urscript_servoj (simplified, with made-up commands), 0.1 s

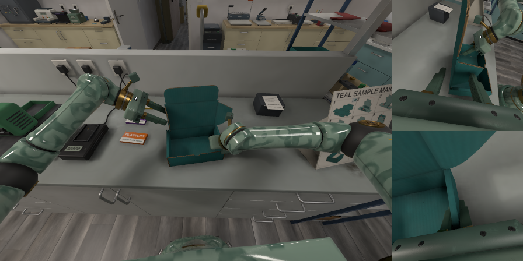R joints 76 40 -93 122 62 -95 112, 483 -130 20, 55 4 -83, 8 -100 0, 9. L joints 61 36 -44 94 126 -87 -23, 521 83 157, 0 -82 -57, -100 0 -1, 51. Torso joints 310. Base. Head -5 49. Camera 153 -6 484, 66 -6 -75, -8 -100 0
right: servoj([1.3352, 0.6990, -1.6268, 2.1273, 1.0799, -1.6547, 1.9626])
right: rq_move(233)
left: servoj([1.0666, 0.6302, -0.7705, 1.6346, 2.2076, -1.5200, -0.4073])
left: rq_move(136)
set_torso([0.310])
set_base([0.000, 0.000, 0.0000])
set_head([-0.0834, 0.8493])

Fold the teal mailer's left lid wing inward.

right: servoj([1.3126, 0.6904, -1.6412, 2.1123, 1.0264, -1.6496, 1.9724])
right: rq_move(237)
left: servoj([1.0821, 0.5740, -0.7920, 1.6177, 2.1617, -1.4953, -0.3863])
set_base([0.000, 0.000, 0.0004])
set_head([-0.0808, 0.8491])
